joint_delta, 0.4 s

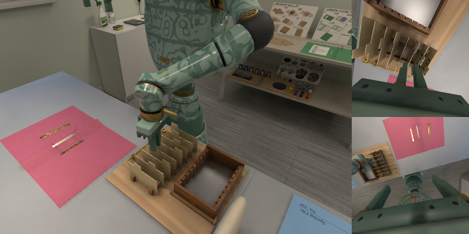R joints 128 17 -99 92 -94 111 -143, 410 -35 1269, 0 0 -100, 0 -100 0, 110. L joints 87 42 -113 87 106 -74 -9, 486 269 905, 0 0 -100, 97 24 0, 16. Torso joints 411. Base. Camera 802 623 1389, -60 -51 -62, -65 76 0

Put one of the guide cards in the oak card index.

L466483512468479514385497 B500500500
